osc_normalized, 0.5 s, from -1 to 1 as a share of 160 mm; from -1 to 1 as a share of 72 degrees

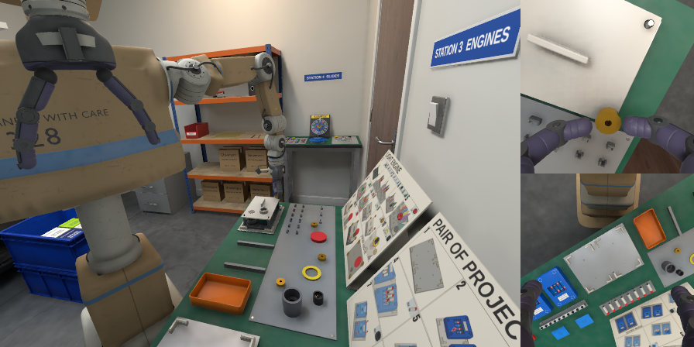R 284 10 1228, 0 0 -100, 0 100 0, 126, tips 0 -74 146, 0 74 147. L 14 605 847, 0 0 -100, -84 54 0, 26, tips 0 22 130, 0 -21 131. Base. Camera 674 -28 1287, -72 60 -34, 66 75 -7

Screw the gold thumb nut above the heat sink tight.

[-0.002, 0.000, 0.000, 0.000, 0.000, 0.000, -1.00, 0.000, 0.000, 0.000, 0.000, 0.000, 0.000, -0.001, 0.013, 0.001, 0.002, 0.004, 0.777, 0.58, 0.000, 0.000, 0.000, 0.000, 0.000, 0.000, 0.000, 0.000, 0.000]
